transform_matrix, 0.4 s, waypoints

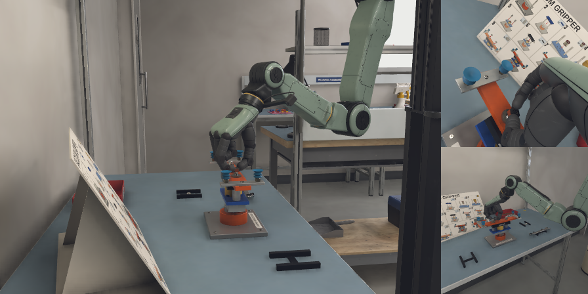R 483 351 153, 0 1 -100, 74 68 1, 4, tips 23 39 129, 25 70 131, 8 54 76, -14 52 67. Base. Camera 425 1383 389, 9 -98 -17, -100 -9 -1
matrix: -0.676 0.737 0.000 0.483 0.737 0.676 0.008 0.351 0.006 0.005 -1.000 0.153; gripper: 0.004; thumb: 0.023 0.039 0.129; index: 0.025 0.070 0.131; middle: 0.008 0.054 0.076; ring: -0.014 0.052 0.067
base: 0.000 0.000 0.000

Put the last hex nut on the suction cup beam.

matrix: -0.520 0.854 0.001 0.483 0.854 0.520 0.009 0.350 0.007 0.005 -1.000 0.148; gripper: 0.000; thumb: 0.024 0.046 0.126; index: 0.026 0.062 0.127; middle: 0.008 0.055 0.076
